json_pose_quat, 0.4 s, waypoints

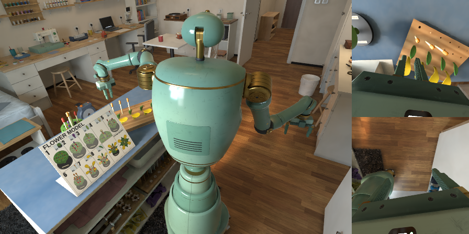R 350 -558 43, 0 -1 -100, -1 -100 1, 110. L 250 637 218, 0 0 -100, 86 -51 0, 23. Base. Camera -783 -187 876, 78 27 -57, 29 -95 -5
{"right": {"position": [0.350, -0.558, 0.043], "rotation": [0.006, 1.000, -0.003, 0.001], "gripper": 0.110}, "left": {"position": [0.250, 0.637, 0.218], "rotation": [0.001, -0.869, -0.495, 0.000], "gripper": 0.023}, "base": [0.000, 0.000, 0.000]}

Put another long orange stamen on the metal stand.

{"left": {"position": [0.373, 0.584, 0.166], "rotation": [-0.003, -0.847, -0.532, 0.002]}}
